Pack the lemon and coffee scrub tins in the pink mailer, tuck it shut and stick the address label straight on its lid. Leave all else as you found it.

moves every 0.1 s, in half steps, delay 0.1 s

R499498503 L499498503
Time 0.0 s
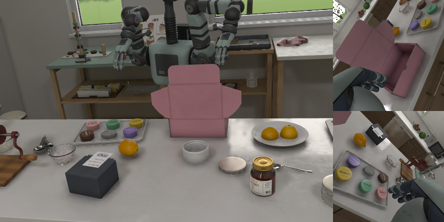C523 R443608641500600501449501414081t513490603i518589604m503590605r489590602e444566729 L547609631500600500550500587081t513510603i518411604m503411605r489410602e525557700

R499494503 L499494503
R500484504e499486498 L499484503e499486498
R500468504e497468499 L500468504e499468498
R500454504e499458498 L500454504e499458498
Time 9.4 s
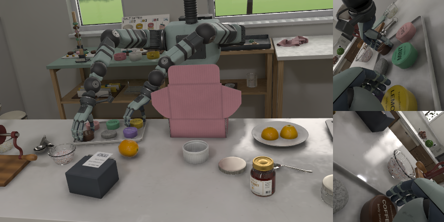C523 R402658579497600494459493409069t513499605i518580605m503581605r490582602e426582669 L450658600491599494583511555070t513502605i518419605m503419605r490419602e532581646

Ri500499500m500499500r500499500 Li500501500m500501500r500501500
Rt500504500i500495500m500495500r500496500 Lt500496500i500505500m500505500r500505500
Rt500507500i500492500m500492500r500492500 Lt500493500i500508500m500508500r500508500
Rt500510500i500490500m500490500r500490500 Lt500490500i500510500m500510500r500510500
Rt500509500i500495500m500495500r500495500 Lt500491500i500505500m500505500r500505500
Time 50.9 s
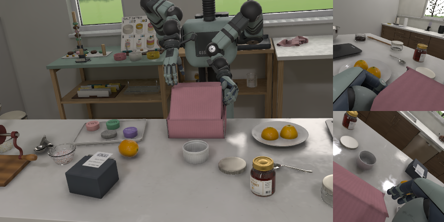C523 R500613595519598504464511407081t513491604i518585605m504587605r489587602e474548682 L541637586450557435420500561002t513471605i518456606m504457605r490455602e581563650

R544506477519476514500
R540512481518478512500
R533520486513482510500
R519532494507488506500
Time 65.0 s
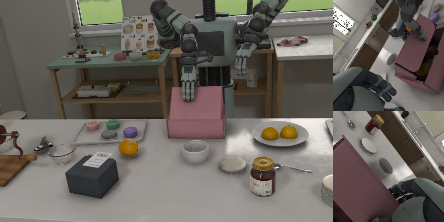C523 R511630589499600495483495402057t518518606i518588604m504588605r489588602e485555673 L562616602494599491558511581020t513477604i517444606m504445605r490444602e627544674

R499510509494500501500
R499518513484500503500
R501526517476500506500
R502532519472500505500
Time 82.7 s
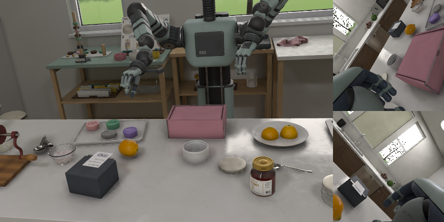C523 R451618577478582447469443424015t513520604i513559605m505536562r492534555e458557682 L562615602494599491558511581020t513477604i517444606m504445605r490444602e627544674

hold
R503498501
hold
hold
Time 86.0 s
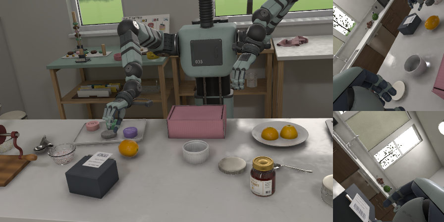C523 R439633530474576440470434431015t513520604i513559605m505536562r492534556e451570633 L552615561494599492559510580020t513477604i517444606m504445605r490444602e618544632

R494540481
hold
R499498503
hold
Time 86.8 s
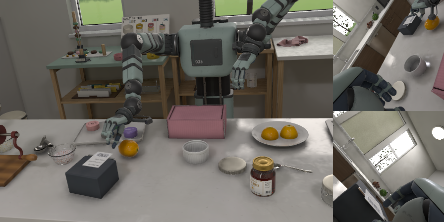C523 R437643525472571435472429435015t513520604i513559605m505536562r492534556e454580627 L552615561494599492559511580020t513477604i517444606m504445605r490444602e618544632

hold
hold
hold
R491504484
R484508468
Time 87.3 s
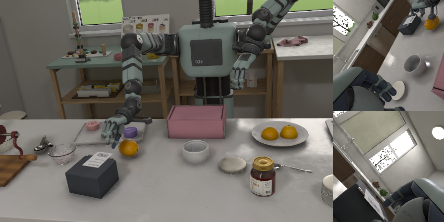C523 R437643524472571435472429435015t513520604i513559605m505536562r492534556e454580627 L552615562494599492559511580020t513477604i517444606m504445605r490444602e618544632

R485510465
R489504470
R489500474
R489496479
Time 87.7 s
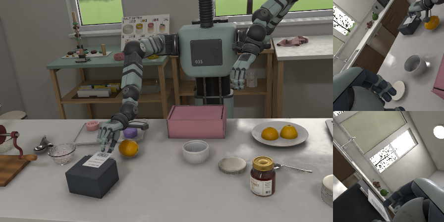C523 R434644516472571435472430435015t513520604i513559605m505536562r492534556e456588624 L552615561494599492559510580020t513477604i517444606m504445605r490444602e618544632

R495496489
R499498498
hold
hold
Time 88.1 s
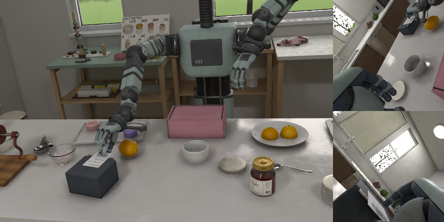C523 R433644514472571435472430435015t513520604i513559605m505536562r492534556e457592623 L552615561494599492559511580020t513477604i517444606m504445605r490444602e618544632

hold
hold
R500498504
R501498506
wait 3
Rt500503500i500498500
Rt500505500i500497500
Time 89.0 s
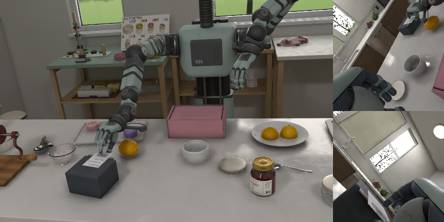C523 R433644514472571435472429435014t513520604i513559605m505536562r492534556e457592623 L552615561494599492559511580020t513477604i517444606m504445605r490444602e618544632

Ri500497500
Rt500504500i500497500
Rt500504500i500497500
Rt500504500i500497500
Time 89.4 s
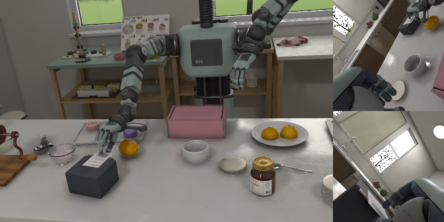C523 R433644514472571435472429435007t513526604i513555605m505536562r492534556e457592623 L552615561494599492559511580020t513477604i517444606m504445605r490444602e618544632

Rt500504500i500496500
Rt500504500
Rt500504500i500496500
Rt499504500i500496500
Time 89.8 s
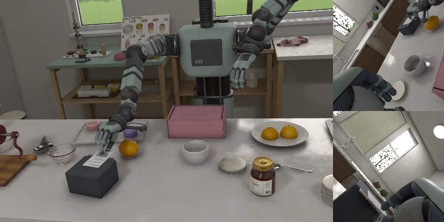C523 R433644514472571435472429435001t513530604i513551605m505536562r492534556e457592623 L552615561494599492559511580020t513477604i517444606m504445605r490444602e618544632

Rt499504500i500496500
Rt500504500i501496500
Rt500501500i500499500
Rt501505498i501495498m500500499r500500498
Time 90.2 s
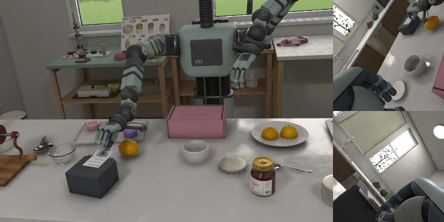C523 R433644514472571435472429435000t512534605i513548606m505536562r492534556e457592623 L552615562494599492559511580020t513477604i517444606m504445605r490444602e618544632

Rt501506497i501493497m500500497
Rt501507498i501492498r500500497
Ri501493498m500500497
Rt500505499m500500497r500500498
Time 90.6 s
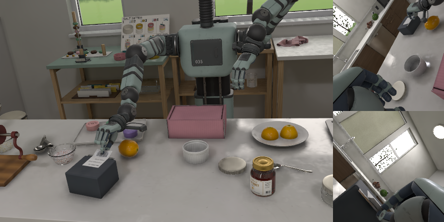C523 R433644514472571435472429435000t513536604i513547605m505537560r492534553e457592623 L552615561494599492559511580020t513477604i517444606m504445605r490444602e618544632

Rr500500498
Rm500500497r500500498
hold
R501492502m500500498r500500498
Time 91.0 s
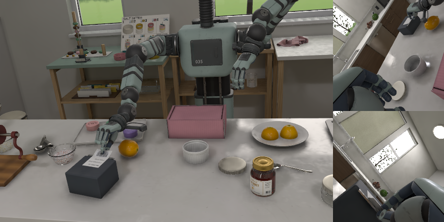C523 R433644514472571435472429435000t512536604i513547605m505537556r492534551e457592623 L552615562494599492559511580020t513477604i517444606m504445605r490444602e618544632

R500480500
R499468498
R499456503t501505498i501493498m500501499r500501499
R501450506
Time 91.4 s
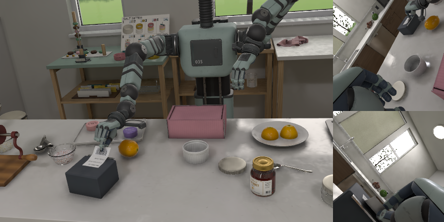C523 R432640513472571435472430435000t512537604i514546605m505537555r492534549e457590624 L552615561494599492559510580020t513477604i517444606m504445605r490444602e618544632

R502442510
R508432518
R514422533
R531424548
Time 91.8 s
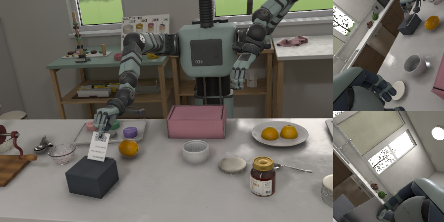C523 R434627516472571435472429435000t512537604i514546605m505538554r492535549e456580626 L552615561494599492559511580020t513477604i517444606m504445605r490444602e618544632

R552440556500496500500
R572462556500492500500e497442534
R584484554500492500500
R588496549502492499500 L488502497498502501500
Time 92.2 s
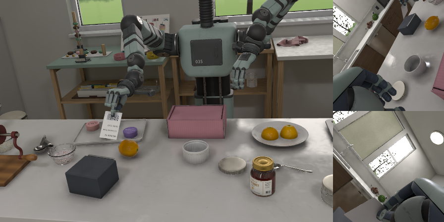C523 R446616527475571434475429434000t512537604i514546605m505538554r492535549e455563635 L553615562494599492559511580020t513477604i517444606m504445605r490444602e618544632

R592500548502490499500 L469504487497506503500
R590498549502490499500 L454506483495510504500
R590498549500490500500 L448506481495512504500
R591498550500490500500 L448506481493512505500
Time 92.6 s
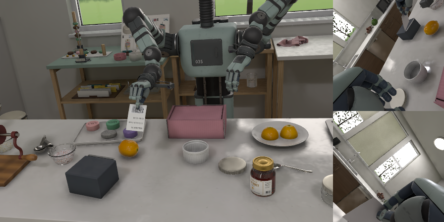C523 R466616537479571433479430432000t512537604i514546605m505538554r492535549e458556638 L545616558491599490563514576020t513477604i517444606m504445605r490444602e615545628

R591498550502490499500 L449506483493510505500
R591498550502490499500 L449506483493510505500
R591498550500490500500 L450506480493512505500
R569498540500492500500 L461504486495510504500
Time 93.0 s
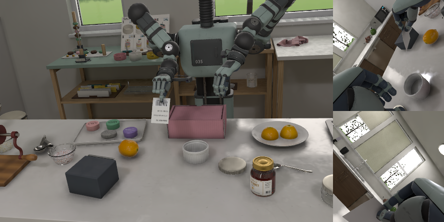C523 R485616548485572432484430430000t512537604i514546605m505538554r492535549e464553639 L534618554487598486569519570020t513477604i517444606m504445605r490444602e608547622

R533500521 L481502495
hold
hold
hold
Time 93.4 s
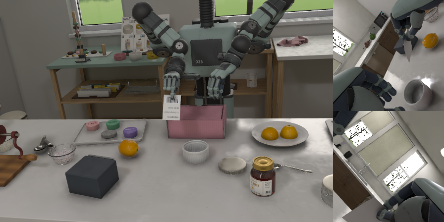C523 R492616551486572432486430430000t512537604i514546605m505538554r492535549e468552638 L530619552485598486571521567020t513477604i517444606m504445605r490444602e605549619

hold
hold
R500500500 L503498501
hold
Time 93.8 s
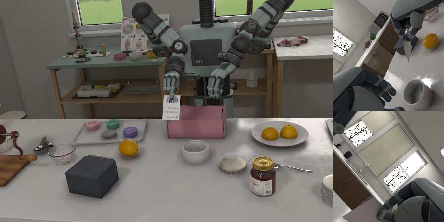C523 R492616551486572432486430429000t512537604i514546605m505538554r492535549e468552638 L530619552485598486571521567020t513477604i517444606m504445605r490444602e605549619

hold
hold
B497501500
B486505501
B472511501
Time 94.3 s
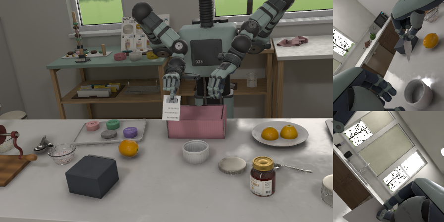C523 R492616551486572432486431429000t512537604i514546605m505538554r492535549e468552638 L531619552485598486571521567020t513477604i517444606m504445605r490444602e605549620

B459516502
B450520502
B446521503
B447521502
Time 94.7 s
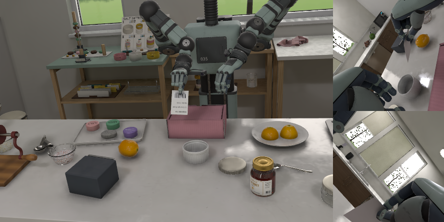C523 R502616565487572432486430429000t512537604i514546605m505538554r492535549e478552652 L540618567485598485571521568020t513477604i517444606m504445605r490444602e616549635

B454518502
B464514501
B477509501
hold
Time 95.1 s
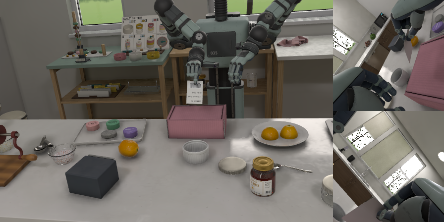C523 R515615584487572431487430430000t512537604i514546605m505538554r492535549e490553669 L554618585485598485570521568020t513477604i517444606m504445605r490444602e627549652

hold
hold
hold
hold
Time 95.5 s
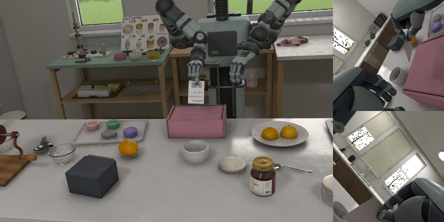C523 R516617584487572432487431429000t512537604i514546605m505538554r492535549e491553671 L554619586485598486570521568020t513477604i517444606m504445605r490444602e628550654

hold
hold
hold
hold
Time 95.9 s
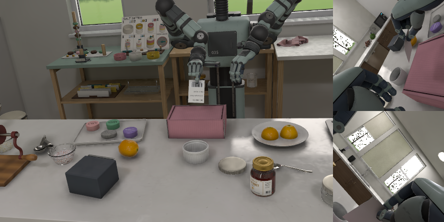C523 R516616586487572431487430429000t512537604i514546605m505538554r492535549e491552672 L555618587485598485570521568020t513477604i517444606m504445605r490444602e629549655

hold
R497530493497508493500 L475510491501510497500
R497558482494514485500 L451522482504518494500
R497566484495512487500 L439532474505522491500
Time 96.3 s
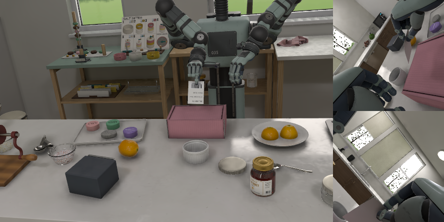C523 R516618585487572431484430430000t512537604i514546605m505538554r492535549e492554669 L553619586485598486572520566020t513477604i517444606m504445605r490444602e627550653

R496554495496508491500 L436534473505524491500
R500538511 L438530476503524492500
R503528523 L439526478504522494500
R504526524 L440526478504522494500
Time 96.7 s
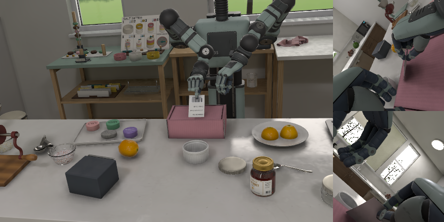C523 R515630582488571430474430433000t512537604i514546605m505538554r492535549e495565662 L540627579490599492584513553020t513477604i517444606m504445605r490444602e613557645

R504528520 L441530475503522492500
R504528516 L441534473503522492500
R504526514 L446532475504520494500
R500514511 L469516487503512497500
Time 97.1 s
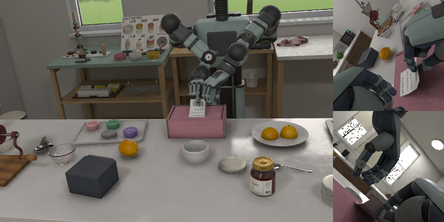C523 R516636586488571430474430433000t512537604i514546605m505538554r492535549e496570659 L527633574495600497592506539020t513477604i517444606m504445605r490444602e596571640

L491502499
R503496507 L503494503498500501500
hold
hold
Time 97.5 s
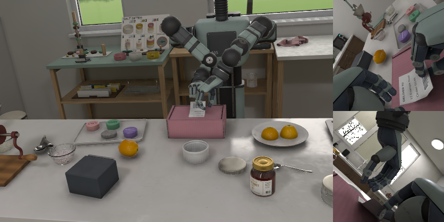C523 R516638587488571430474430434000t513537604i514545605m505538554r492535549e496572658 L522635572496600499594504533020t513477604i517444606m504445605r490444602e590578639

Rt502505499r500501499
hold
hold
R502498506
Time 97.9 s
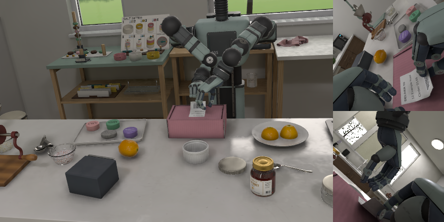C523 R516638587488571430474430433000t513536604i514545605m505538554r492536548e496572658 L522635572496600499594504533020t513477604i517444606m504445605r490444602e590578638

hold
hold
hold
L477510508500502500500
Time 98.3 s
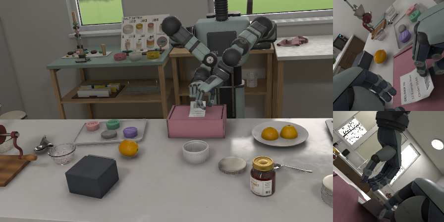C523 R516638587488571430474430433000t513537604i514546605m505538554r492536548e496572658 L522635572496600499594504533020t513477604i517444606m504445605r490444602e590578638

L456522508500504500500
L452532510500506500500
L464532507500504500500
L481532506
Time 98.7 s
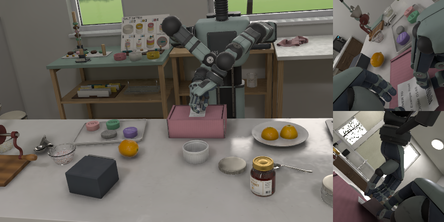C523 R517638587488571430474430433000t513536604i514546605m505538554r492536548e496572658 L515639573496600499595504531020t513477604i517444606m504445605r490444602e582586639

L496528506
L503526507t499499500
hold
hold
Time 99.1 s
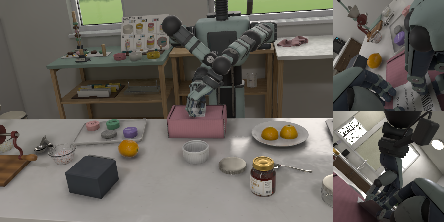C523 R517638588488570430474430434000t513536605i514546605m505538554r492536548e497572658 L512642573496600498595505530019t513476604i517444606m504445605r490444602e578593640

hold
Rt501503499i501497499 Lt499502501
Rt501500500i500499500
Rt500499500i500501500
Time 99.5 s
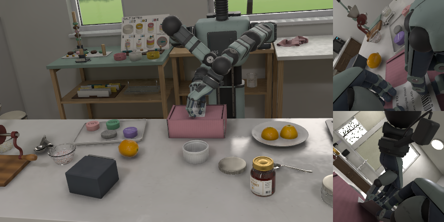C523 R517638588488570430474430434000t513536605i514546605m505538554r492536548e497572658 L512642573496600498595504530019t513476604i517444606m504445605r490444602e578593640

Rt500499500
Rt500499500i500501500 Lt499503501
Rt500498500i499502500
Rt500494500i499505500
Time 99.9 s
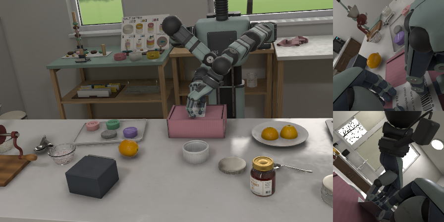C523 R517638588488570430474430434000t513535605i514547605m505538554r492536548e497572658 L512642573496600498595504530019t513476604i517444606m504445605r490444602e578593640

Rt500488499i499509500m500498503r500499504 Lt499504501
Rt500485499i499510500m500499503r500498505
Rt500486498i500506500m500498504r500498506
Rt500490499i500502500m500499503
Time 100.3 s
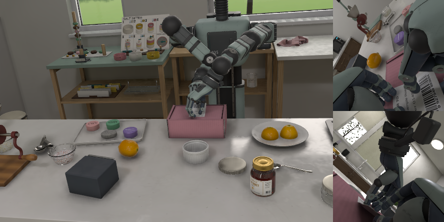C523 R516638587488570430474430434008t513525604i513555605m505536557r492535551e496572658 L512642573496600498595504530020t513477604i517444606m504445605r490444602e578593640

Rt499493499m500499503 Lt498503501
R502498506500500500500t499495500m500500502r500500501
Rt500502501m500500502r500500501 Lt498503501
Rt500506501
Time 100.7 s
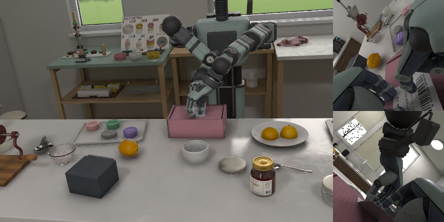C523 R517638588488570430474429434018t513516603i513557605m505535560r492534555e497572658 L512642573496600498595504530019t513476604i517444606m504445605r490444602e578593640

Rt500506501m500501501
Rm500501501 Lt498504502
hold
Rm500501501
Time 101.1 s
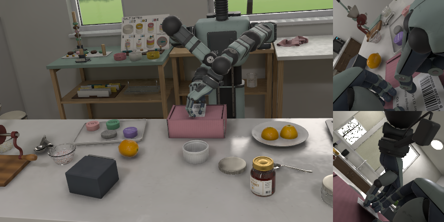C523 R517638588488570430474430434013t513521604i513557605m505536561r492534555e497572658 L512642573496600498595504530019t513476604i517444606m504445605r490444602e578593640

R499502498
R498504496 Lt499505501
hold
Lt499505500
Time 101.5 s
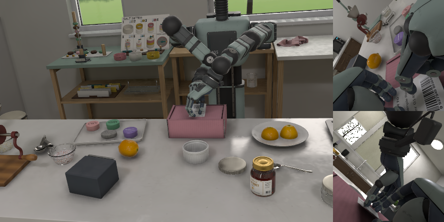C523 R517638587488570430474430434013t513521604i513557605m505537562r492534555e497573658 L512642573496600498595504530019t512476605i517444606m504445605r490444602e578593640

R500500500
R501500502 L502524504t499505500
R503496512504496500500 L502518504
R503494523510490502500 L502510504t499505501
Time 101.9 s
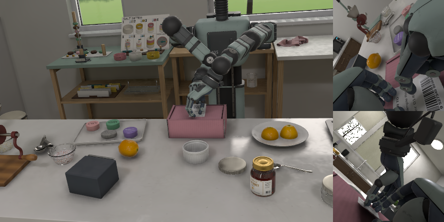C523 R517638588488571430475430433013t513521604i513557605m505537562r492534555e497573658 L512642573496600498595504530019t512477604i517444606m504445605r490444602e578593640

R495490528512488503500
R486486528514486503500 Lt499505501
R471482523517482504500
R459480515519480503500
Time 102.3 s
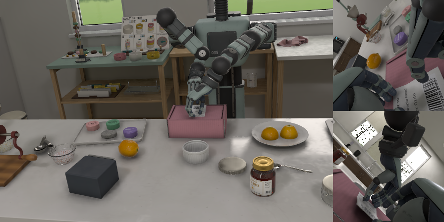C523 R515636593493577436483436425013t513521604i513557605m505537562r492534555e491564663 L512642573496600499595504530020t512478604i517444606m504445605r490444602e578592640

R448486500520480502500e437452562
R445498482520478502500e439482546
R443510463519478503500e448508522 Lt500504501
R449520457517480504500
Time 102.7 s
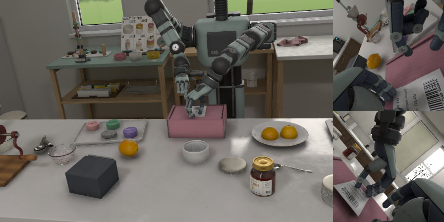C523 R503635592499585448496448415013t513521604i513557605m505537562r492534555e479553676 L511642573496600498595504530021t512478604i517444606m504445605r490444602e578592640

R467530468510488502500 L505510502
R488532488 Lt500503501
R501520497 Lt500502500
R503510501
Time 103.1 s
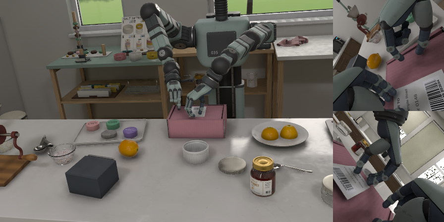C523 R497640587502588453503453412010t513524604i513557605m505537562r492534555e474558675 L511642573496600499595504530021t512478605i517444606m504445605r490444602e578593640

hold
Rt500496501 Lt501503501
L504508505
Rt500495502 L504508516
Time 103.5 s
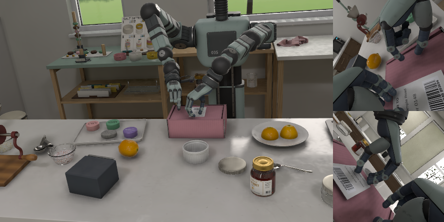C523 R497641587502588453503453412009t513525604i513557605m505537562r492534555e474558675 L512642573496600498595504530020t512477604i517444606m504445605r490444602e578593640

Rt500494502 L507508525t502503501
L508506534
Rt500493501 L509506535500502500500t503503501
L509506535t504503501
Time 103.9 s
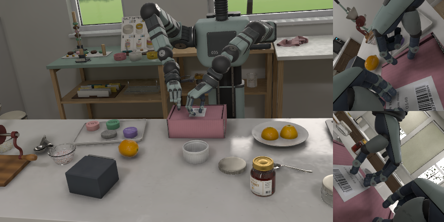C523 R497640587502588453503453412010t513524604i513557605m505537562r492534555e474558675 L513642578496600498595504530020t511477605i517444606m504445605r490444602e583584639

Rt500493501 L508504534
Rt500492501 L508504534
L508502534
L508502534
